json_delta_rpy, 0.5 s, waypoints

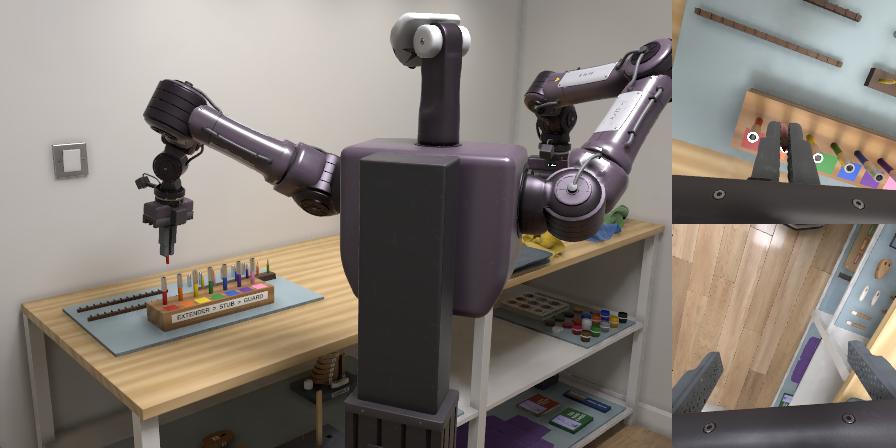R 489 -149 279, 0 0 -100, 0 100 0, 110. L 169 671 174, 4 15 -99, 97 -23 0, 6. Base. Camera -1082 -291 621, 89 38 -24, 39 -92 0

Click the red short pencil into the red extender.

{"right": {"position": {"x": 0.9, "y": -0.1, "z": -0.5}, "rotation": {"roll": 0.1, "pitch": 0.0, "yaw": 0.0}}, "left": {"position": {"x": -36.7, "y": -13.9, "z": -9.9}, "rotation": {"roll": -0.2, "pitch": 0.3, "yaw": 2.6}, "grip": 0.00}, "base": {"forward": 0.4, "left": -0.2, "turn_left": 0.0}}
